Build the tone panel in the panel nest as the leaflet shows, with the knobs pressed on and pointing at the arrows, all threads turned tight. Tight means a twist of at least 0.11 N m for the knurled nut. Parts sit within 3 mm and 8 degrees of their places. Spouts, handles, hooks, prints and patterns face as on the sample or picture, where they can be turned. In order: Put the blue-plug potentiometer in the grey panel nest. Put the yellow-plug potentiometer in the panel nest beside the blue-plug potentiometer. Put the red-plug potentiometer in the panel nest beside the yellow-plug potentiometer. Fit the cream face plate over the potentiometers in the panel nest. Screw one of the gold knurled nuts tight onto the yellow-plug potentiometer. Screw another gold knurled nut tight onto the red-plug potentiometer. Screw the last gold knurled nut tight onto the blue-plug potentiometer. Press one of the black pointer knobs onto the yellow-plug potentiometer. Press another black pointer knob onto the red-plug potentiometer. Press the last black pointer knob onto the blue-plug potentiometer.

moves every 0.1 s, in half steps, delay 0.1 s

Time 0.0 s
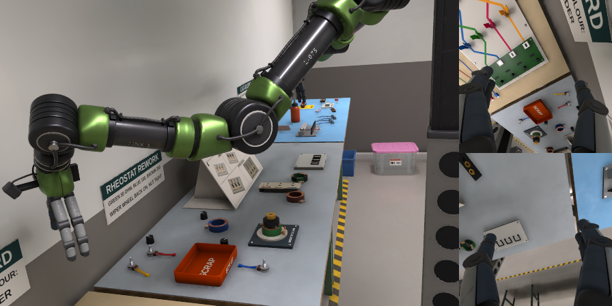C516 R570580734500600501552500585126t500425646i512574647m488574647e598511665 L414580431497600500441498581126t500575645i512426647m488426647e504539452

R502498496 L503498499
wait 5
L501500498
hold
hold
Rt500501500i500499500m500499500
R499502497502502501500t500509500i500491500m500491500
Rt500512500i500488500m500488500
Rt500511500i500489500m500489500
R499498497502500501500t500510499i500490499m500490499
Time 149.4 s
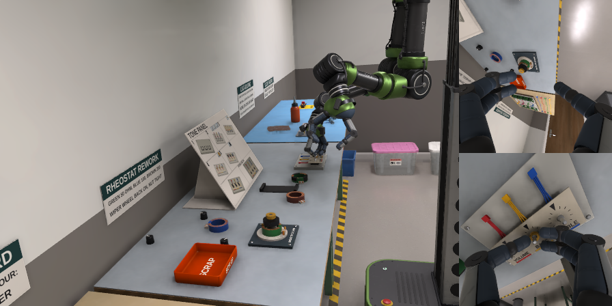C516 R582631684501600501562498579013t500484630i512515631m488515631e672550714 L564581552459587472582523448056t500537634i512464636m488464636e649551610

R498494499497366501500
R500496500497364501500
R502496501498364499500
R504496502498364499500i500499500
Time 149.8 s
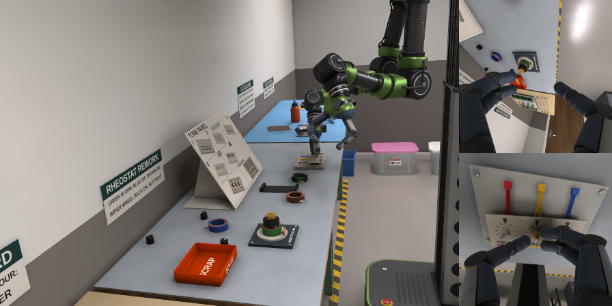C516 R581630683500600501498499600013t500484630i512515630m488514631e662548713 L564581552459587472582523448056t500537634i512464636m488464636e649551610

R504498502499364497500
R504500502499366497500
R504500502501366498500
R504502502501366498500
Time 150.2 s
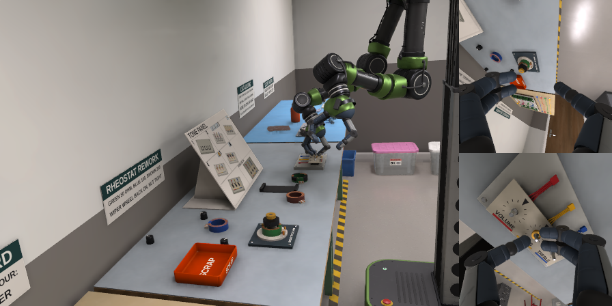C516 R581630683499600500426499568013t500484630i512514630m488514631e648542709 L564581552459587472582523448056t500537634i512464636m488464636e649551610

R504504500501372498500
R504506500501408498500
R504506500
hold
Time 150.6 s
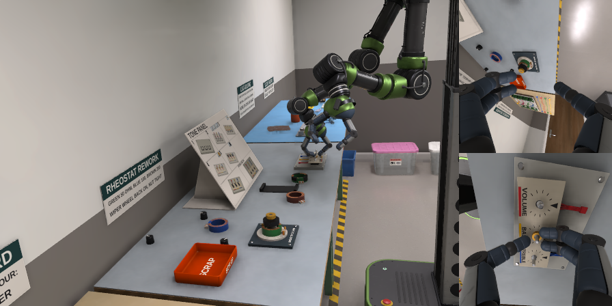C516 R581631683500600500400500501013t500484630i512514630m488514631e639537704 L564581551459587472582523448056t500537634i512464636m488464636e649551610

R501502503
hold
hold
hold
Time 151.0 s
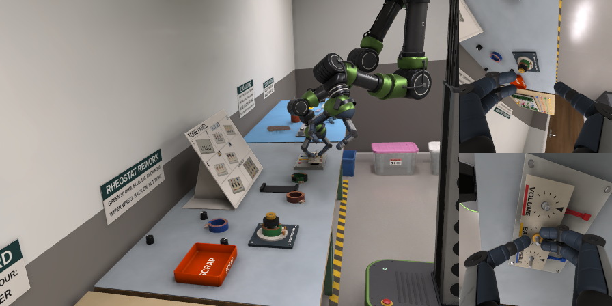C516 R582632684500600501400500494012t500484629i512514630m488514631e638536703 L564581552459587472582523448056t500537634i512464636m488464636e649551610

Rt500504500i500496500m500496500
Rt500505500i500495500m500495500
Rt500505500m500495500
Rt500505500i500495500m500495500
